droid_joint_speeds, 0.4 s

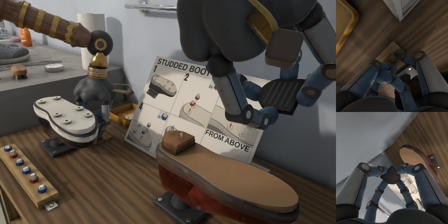R joints -54 50 99 135 158 87 24, 611 -428 333, 60 -23 -77, 15 97 -17, 45, tips 0 -31 178, 31 0 178, 0 33 179, -32 0 178. L joints 22 60 -96 51 -106 77 -62, 735 169 32, -19 2 -98, -9 -100 0, 47, tips 0 32 180, -6 0 165, 0 -35 181, 26 0 114. Torso joints 494. Camera 284 -515 434, 72 58 -39, 63 -77 2

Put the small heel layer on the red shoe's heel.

[0.00, 0.00, 0.00, 0.00, 0.00, 0.00, 0.00, 0.85, 0.000, 0.000, 0.000, 0.000, 0.000, 0.000, 0.000, 0.000, 0.000, 0.000, 0.000, 0.000, 0.03, 0.01, -0.01, 0.06, 0.00, 0.02, 0.03, 0.83, 0.000, -0.003, -0.003, 0.000, 0.000, 0.000, 0.000, 0.000, 0.000, 0.000, 0.000, 0.000, 0.000]
